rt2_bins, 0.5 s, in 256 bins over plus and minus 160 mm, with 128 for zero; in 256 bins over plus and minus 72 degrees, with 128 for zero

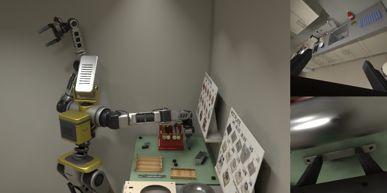R 545 -464 882, 4 -7 -100, 84 54 0, 73. L -22 277 1624, -78 47 -42, 59 31 -75, 110. Base. Camera -1197 -1330 1806, 78 55 -29, 58 -82 -1

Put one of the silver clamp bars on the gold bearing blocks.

0 127 129 149 128 128 128 109 128 128 128 128 128 128 0 128 128 128
